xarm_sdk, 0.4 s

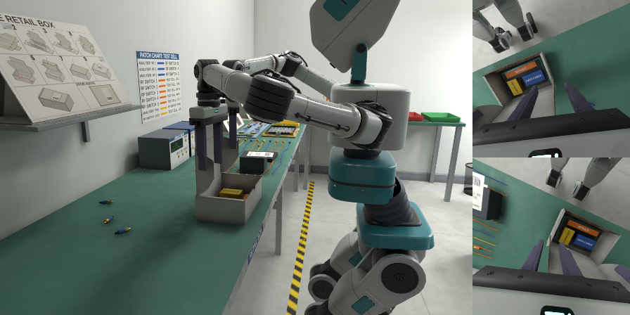R 473 -4 190, 0 0 -100, -26 96 0, 40. L 468 240 189, 0 0 -100, 22 98 0, 70. Base. Camera 134 1122 461, 27 -93 -26, -96 -28 -1
right.set_servo_cartesian([472.7, -3.8, 190.3, -180.0, 0.2, -164.8])
right.set_gripper_position(265)
left.set_servo_cartesian([468.2, 239.6, 188.9, -180.0, 0.0, 167.4])
left.set_gripper_position(466)
base.move(0.0, 0.0, 0.0)

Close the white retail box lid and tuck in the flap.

right.set_servo_cartesian([473.1, -3.9, 206.1, -180.0, 0.1, -164.8])
left.set_servo_cartesian([468.4, 239.6, 204.8, -180.0, 0.0, 167.8])
left.set_gripper_position(465)
